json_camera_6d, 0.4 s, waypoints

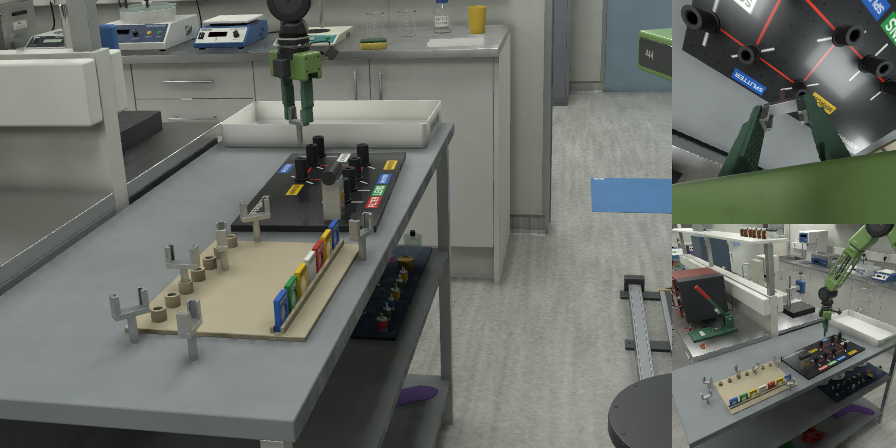R -75 -212 1943, 6 95 32, 65 21 -73, 47. Base. Camera 546, -6 -95 -32
{"arm": {"position": [-0.075, -0.212, 1.943], "rotation": [0.760, -0.245, 0.602, 0.648, 0.206, -0.733], "gripper": 0.047}, "base": [0.000, 0.000, 0.000]}

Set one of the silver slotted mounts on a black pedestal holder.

{"arm": {"position": [-0.058, -0.229, 2.006], "rotation": [0.810, -0.229, 0.539, 0.583, 0.226, -0.780], "gripper": 0.039}, "base": [0.000, 0.000, 0.000]}
